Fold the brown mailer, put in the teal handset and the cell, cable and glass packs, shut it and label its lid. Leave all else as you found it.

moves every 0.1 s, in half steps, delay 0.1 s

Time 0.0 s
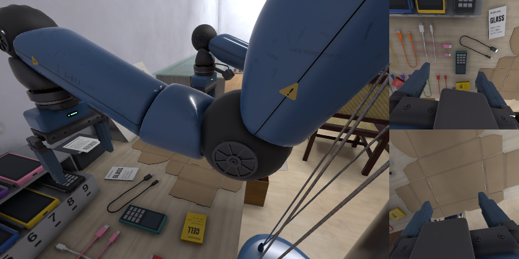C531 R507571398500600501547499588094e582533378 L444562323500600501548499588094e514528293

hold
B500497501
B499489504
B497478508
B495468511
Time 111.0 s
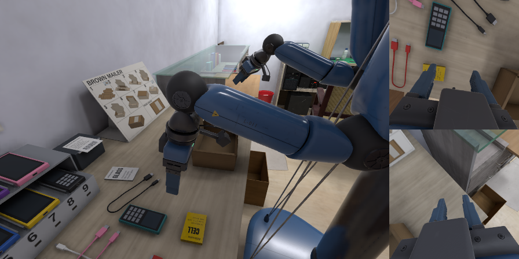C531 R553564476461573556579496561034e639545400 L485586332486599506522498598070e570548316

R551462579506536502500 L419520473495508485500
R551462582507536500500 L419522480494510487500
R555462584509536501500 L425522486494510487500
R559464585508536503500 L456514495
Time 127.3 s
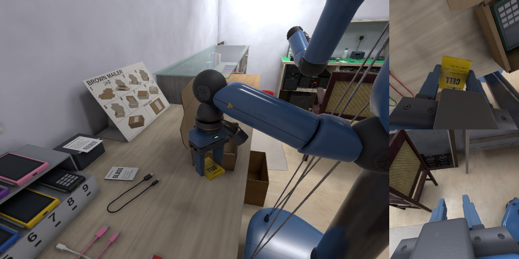C531 R678555512576562481476499403034e622543448 L509590349500600501580500560051e579549314

L510498554501464498500
L507498558502464501500
L509498559502464501500
L509496559501464498500
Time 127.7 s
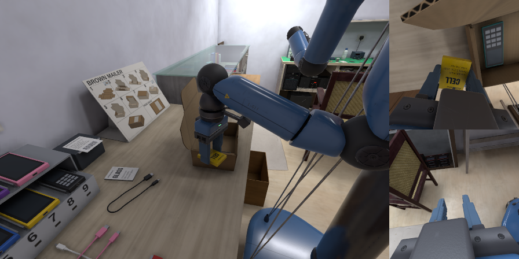C531 R678555512576562481476499403034e622543448 L511590361500600501560500580051e575549316

L510496557501464498500
L510498557502464501500
L511504555500468500500
L511512555500474500500
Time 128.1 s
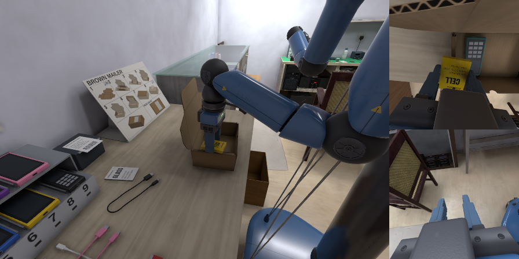C531 R678555512576562481476499403034e622543448 L513589374499600501536500593051e571548321

L510530547502482501500
L506548538503492499500
L502562523501498498500
L498564513
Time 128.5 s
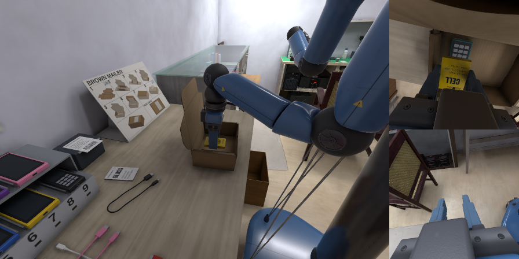C531 R678555512576562481476499403034e622543448 L515596385499600501522500597051e568548325

L498546506502500501500
L500526500
L501514498
L500510500
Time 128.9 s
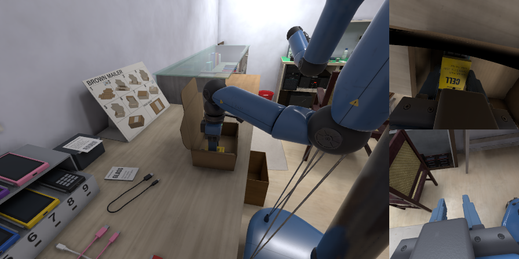C531 R678555512576562481476499403034e622543448 L515607387499600501522499598051e568548326

hold
hold
L500500500
hold
hold
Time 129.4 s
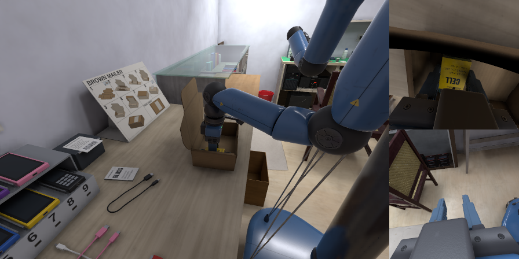C531 R678555512576562481476499403034e622543448 L515608387499600501522499598051e568548326

L502502501
L502506501
hold
hold
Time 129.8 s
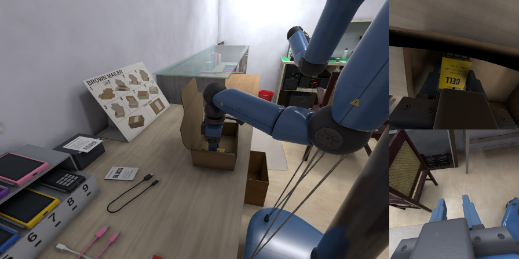C531 R678555512576562481476499403034e622543448 L515608387499600501522499598051e568548326

L503506499500500500515
hold
hold
L500502500
hold
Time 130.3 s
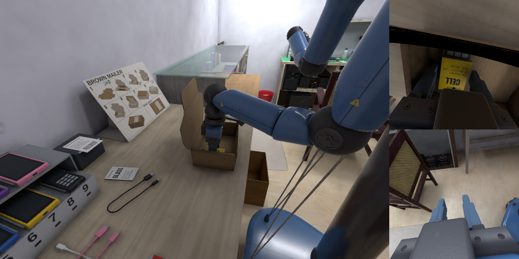C531 R678555512576562481476499403034e622543448 L516609387499600501522499597066e568548326

hold
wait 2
L499478497
L501440496
L500422486
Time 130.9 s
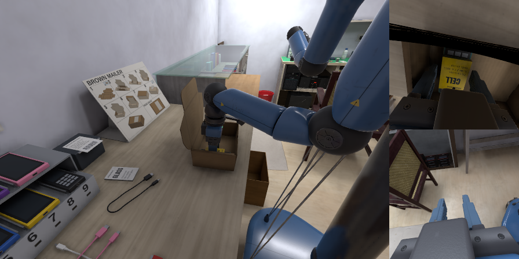C531 R678555512576562481476499403034e622543448 L516607387499600501522499598066e568548326

L495426468500498500500
L492442447500496500500
L491464427498496499500
L490482414498494499500
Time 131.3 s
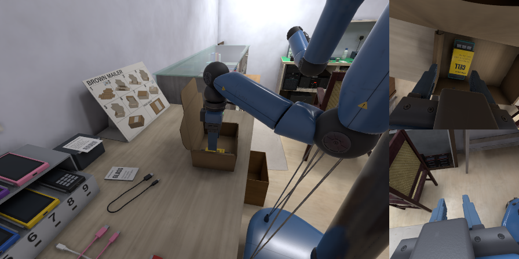C531 R678555512576562481476499403034e622543448 L514590378499600502520499598066e571548321

L484492408498492499500
L482498407498492499500
L480500407500492500500
L477502408499488502500
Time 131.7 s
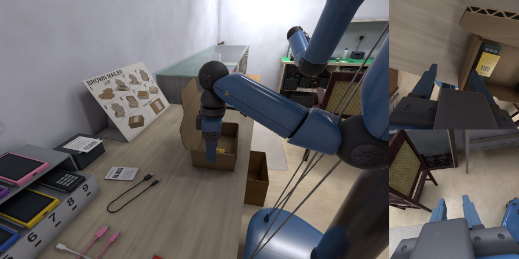C531 R678555512576562481476499403034e622543448 L511589360500600501516499599066e575549316

L476502410497486501500
L474504409497484501500
L470506408500482500500
L466508406500482500500
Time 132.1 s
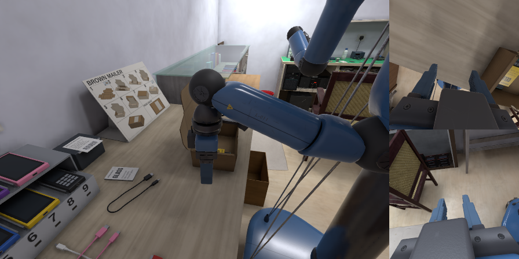C531 R678555512576562481476499403034e622543448 L505589338499600501504499600066e579549315

L466510406497482501500
L469510405497482501500
L470506404497482501500
L470504404497480501500
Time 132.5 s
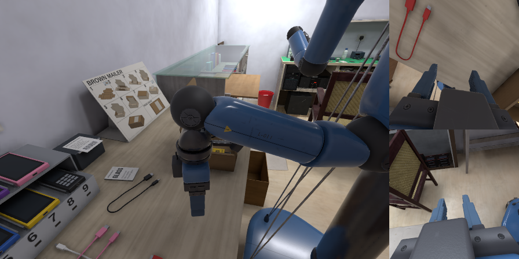C531 R678555512576562481476499403034e622543448 L498591320500600502492498600066e576549315

L470504404499480502500
L470504404499482502500
L472504405498482499500
L471506406498484499500
